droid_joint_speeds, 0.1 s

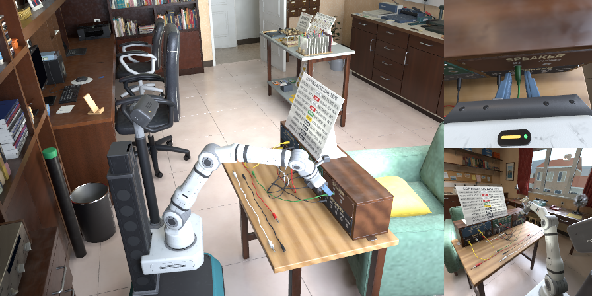R joints 22 26 65 22 58 -39, 731 -196 890, 60 10 -79, 17 -99 0, 24. Torso joints 124. Camera 257 -1567 1862, 3 88 -47, 100 -7 -7

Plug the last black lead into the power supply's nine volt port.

[0.10, -0.39, 0.48, -0.18, -0.22, 0.35, 0.78, 0.000]
